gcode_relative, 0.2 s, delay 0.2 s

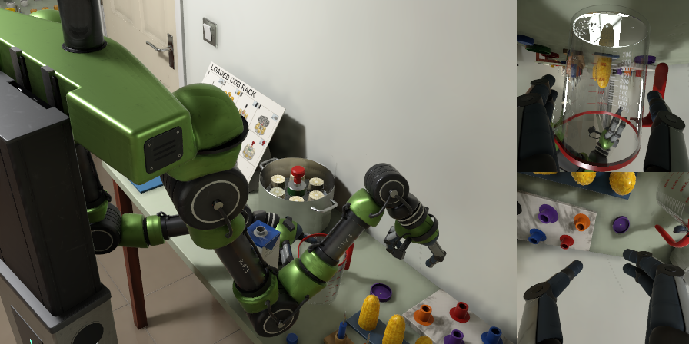R 524 -421 1065, 34 6 -94, -17 98 0, 58, tips 0 -38 146, 12 36 147, -12 37 146. L 444 -220 945, -3 -95 -32, 100 -3 0, 126, tips 0 75 145, 12 -74 146, -12 -74 147. Base. Camera -380 -765 1902, 61 55 -57, 69 -72 3

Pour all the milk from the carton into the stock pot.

T1 G91 G1 X-0.1 Y0.3 Z0.2 A0.0 B0.0 C0.0 S58.2
T2 G91 G1 X0.0 Y26.7 Z9.1
